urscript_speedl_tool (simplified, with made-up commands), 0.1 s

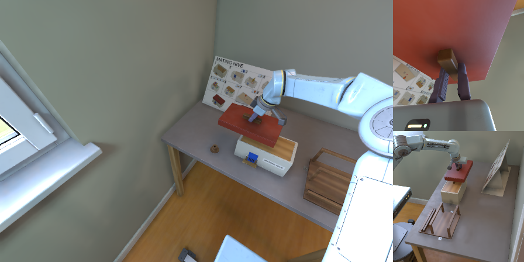R 235 461 520, -26 95 17, -55 0 -83, 18. Base. Camera 641, 0 72 70, 100 0 0

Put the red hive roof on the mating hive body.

speedl(in_tool([0.210, 0.029, -0.081, -0.01, -0.01, -0.05]), a=5)
rq_move(221)
set_base([0.000, 0.000, 0.00])
